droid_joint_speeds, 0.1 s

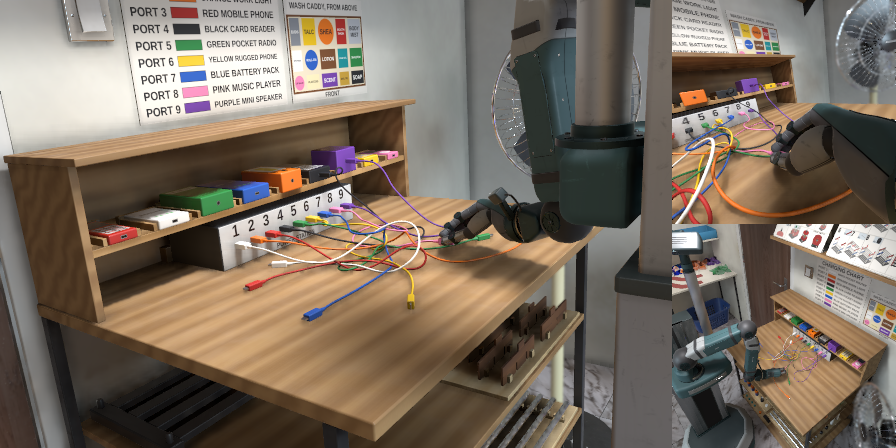R joints -69 66 125 -85 57, 212 498 809, -23 82 -53, 88 41 26, 0, tips 16 39 123, 23 51 124, 7 57 126. Torso joints 645. Base. Camera -711 7 1117, 75 61 -25, 61 -79 -8

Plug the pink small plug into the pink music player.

[0.35, -0.12, 0.05, 0.08, 0.02, 1.00, 0.000, 0.000, 0.000, 0.000, 0.000, 0.000, 0.000, 0.000, 0.000, 0.000, 0.000, 0.000, 0.00]
